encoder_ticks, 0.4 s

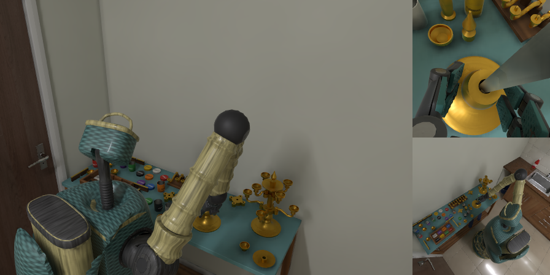R joints 151 9 18 136 -60 10 13, 569 -26 76, 29 47 -83, 84 -54 -1, 60. Torso joints 518. Camera -463 -869 1174, 68 57 -46, 66 -75 4
3764,2147,2248,3600,1362,2167,2191,60,518

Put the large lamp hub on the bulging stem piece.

3806,2269,2283,3622,1303,2048,2214,60,518
